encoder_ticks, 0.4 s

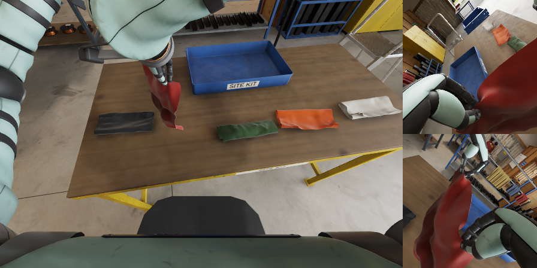R joints 135 27 -97 104 115 -84 133, 397 90 307, 1 2 -100, 100 -5 1, 0, tips 13 39 103, 17 50 105, 4 51 104. L joints 77 50 -36 70 126 -102 3, 582 190 307, -2 -1 -100, -45 89 0, 0, tips 13 -33 103, 18 -45 105, 4 -46 104. Torso joints 305. Base. Head 0 55. Camera 98 2 559, 52 0 -86, 0 -100 0
3589,2353,944,3234,3355,1089,3565,0,13,39,103,17,50,105,4,51,104,2922,2614,1634,2844,3482,884,2082,0,13,-33,103,18,-45,105,4,-46,104,305,0,0,2048,2048,2673

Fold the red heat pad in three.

3391,2344,1153,3233,3335,799,3669,0,14,46,100,18,46,103,4,49,103,2922,2615,1634,2845,3483,883,2084,0,14,-40,101,17,-40,103,4,-46,104,304,0,0,2048,2048,2673
